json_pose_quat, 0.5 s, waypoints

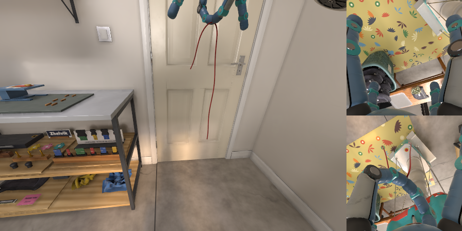R 418 -232 1106, -3 0 -100, -100 1 3, 0, tips 0 -4 111, 86 0 116, 0 5 112, -87 0 116. L 361 282 1113, -3 0 -100, 1 -100 0, 126, tips 0 73 123, 73 0 123, 0 -73 123, -73 0 123. Base. Head -25 23. Camera 189 -40 1039, 82 -39 -42, -42 -91 1
{"right": {"position": [0.418, -0.232, 1.106], "rotation": [0.010, 0.704, -0.710, -0.011], "gripper": 0.000, "thumb": [0.000, -0.004, 0.111], "index": [0.086, 0.000, 0.116], "middle": [0.000, 0.005, 0.112], "ring": [-0.087, 0.000, 0.116]}, "left": {"position": [0.361, 0.282, 1.113], "rotation": [0.001, 1.000, 0.006, -0.017], "gripper": 0.126, "thumb": [0.000, 0.073, 0.123], "index": [0.073, 0.000, 0.123], "middle": [0.000, -0.073, 0.123], "ring": [-0.073, 0.000, 0.123]}, "base": [0.000, 0.000, 0.000], "head": [-0.437, 0.402]}

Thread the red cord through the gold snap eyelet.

{"right": {"position": [0.380, -0.237, 1.118], "rotation": [-0.004, 0.704, -0.711, 0.002], "thumb": [0.000, -0.002, 0.109], "middle": [0.000, 0.002, 0.109], "ring": [-0.087, 0.000, 0.115]}, "left": {"position": [0.323, 0.279, 1.124], "rotation": [-0.002, 1.000, 0.005, 0.002]}, "base": [0.012, -0.002, 0.236]}
